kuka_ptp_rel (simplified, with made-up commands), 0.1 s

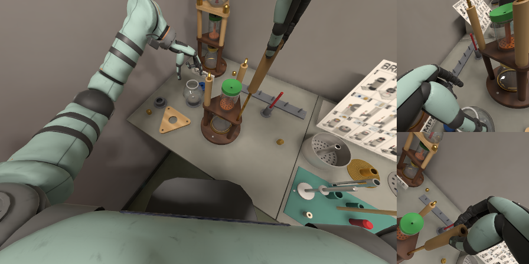R joints 153 61 -98 124 -110 113 -102, 374 -105 1182, 1 -1 -100, 87 -49 1, 14, tips 12 26 104, 20 52 105, 5 52 105. L joints 66 29 -23 75 121 -113 18, 543 64 971, -33 -12 -94, -35 94 0, 48, tips 13 2 105, 13 -80 106, 5 -37 62. Torso joints 219. Base. Head 4 55. Camera 142 5 1320, 43 4 -90, 7 -100 -1

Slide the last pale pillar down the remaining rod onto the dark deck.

R: PTP_REL {A1 -0.10, A2 -0.24, A3 -0.07, A4 0.16, A5 -0.23, A6 -0.08, A7 0.37}
R: GRIP(0.0)
L: GRIP(48.1)
